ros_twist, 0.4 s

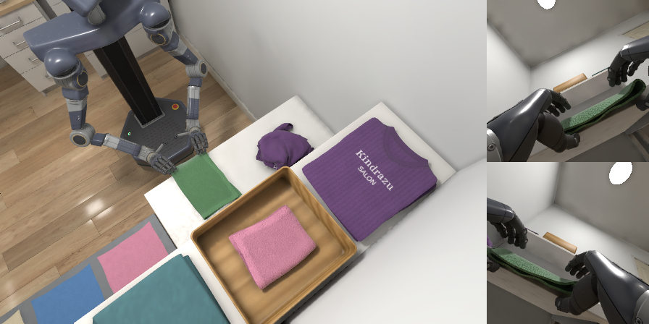R 560 -77 0, 96 25 -9, 9 1 100, 54, tips 15 13 125, 21 82 126, 4 81 125, -13 81 122, -27 82 109. L 559 63 -1, 96 -26 -8, -8 1 -100, 52, tips 15 -16 125, 21 -82 126, 4 -83 125, -13 -81 122, -27 -82 109. Base. Camera 1132 -93 1286, -30 22 -93, 59 81 0

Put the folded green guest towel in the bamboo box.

right_twist: {linear: {x: -0.006, y: 0.000, z: 0.007}, angular: {x: 0.00, y: 0.00, z: 0.00}}
right_gripper: {position: 0.040}
right_thumb: {thumb_x: 0.000, thumb_y: 0.011, thumb_z: 0.000}
right_index: {index_x: 0.000, index_y: -0.018, index_z: 0.000}
right_middle: {middle_x: 0.000, middle_y: -0.019, middle_z: 0.000}
right_ring: {ring_x: 0.000, ring_y: -0.015, ring_z: 0.000}
right_little: {little_x: 0.000, little_y: -0.015, little_z: 0.000}
left_twist: {linear: {x: -0.005, y: 0.000, z: 0.006}, angular: {x: 0.00, y: 0.00, z: 0.00}}
left_gripper: {position: 0.038}
left_thumb: {thumb_x: 0.000, thumb_y: -0.002, thumb_z: 0.000}
left_index: {index_x: 0.000, index_y: 0.016, index_z: 0.000}
left_middle: {middle_x: 0.000, middle_y: 0.018, middle_z: 0.000}
left_ring: {ring_x: 0.000, ring_y: 0.015, ring_z: 0.000}
left_little: {little_x: 0.000, little_y: 0.016, little_z: 0.000}
cmd_vel: {linear: {x: 0.000, y: 0.000}, angular: {z: 0.000}}
